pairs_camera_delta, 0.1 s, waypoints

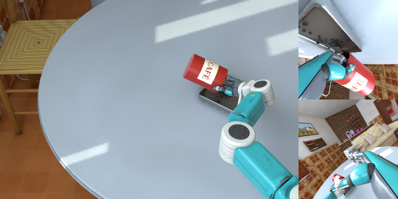R 538 -89 1047, -98 -12 13, 18 -78 60, 63, tips 10 -8 81, 14 69 82, 3 70 83, -8 70 80, -19 69 68. L 194 -39 1367, -93 -25 27, -27 -3 -96, 0, tips 15 -32 80, 12 -39 82, 3 -29 81, -8 -28 79, -18 -38 71. Camera 1019, -7 -71 -70

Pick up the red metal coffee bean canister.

R: position x=+1 y=+0 z=+0 rotation rx=+0.1 ry=+0.0 rz=+0.0 | L: position x=+19 y=+14 z=-12 rotation rx=+0.1 ry=-0.3 rz=+0.3 grip=+1 thumb thumb_x=-7 thumb_y=-23 thumb_z=-17 index index_x=+1 index_y=+18 index_z=-9 middle middle_x=+1 middle_y=+7 middle_z=-4 ring ring_x=+1 ring_y=+3 ring_z=-2 little little_x=+0 little_y=-1 little_z=+0
